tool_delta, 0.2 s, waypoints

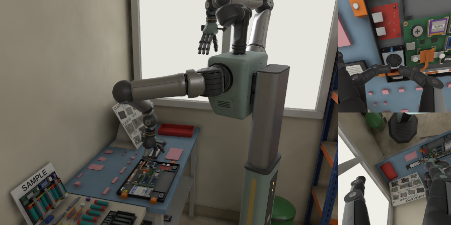R 227 187 1559, 0 100 0, -58 0 -81, 126, tips 0 -75 145, 23 74 147, 0 74 147, -23 74 147. L -101 750 1336, -1 100 1, -48 0 -88, 13, tips 0 16 129, 23 -103 129, 0 -15 130, -23 -103 129. Base. Camera 790, 0 34 94, 100 0 0

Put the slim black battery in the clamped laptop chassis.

R500499500500500500500 L459422499502502577499t500500500i500500500m500500500r500500500 B500500500
